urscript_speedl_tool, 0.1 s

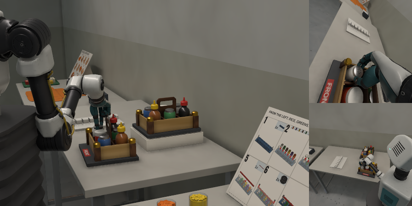R -243 476 1674, 4 100 4, 1 -4 100, 33, tips 15 21 124, 23 69 125, 7 69 125, -10 41 61, -20 35 60. Base. Camera 1431, -1 23 97, 100 2 0

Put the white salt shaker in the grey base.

speedl(in_tool([0.000, 0.000, 0.000, 0.00, 0.00, 0.00]), a=5)
rq_move(207)
set_thumb([0.000, 0.000, 0.000])
set_index([0.000, 0.000, 0.000])
set_middle([0.000, 0.000, 0.000])
set_ring([0.000, 0.000, 0.000])
set_little([0.000, 0.000, 0.000])
set_base([0.000, 0.000, 0.00])
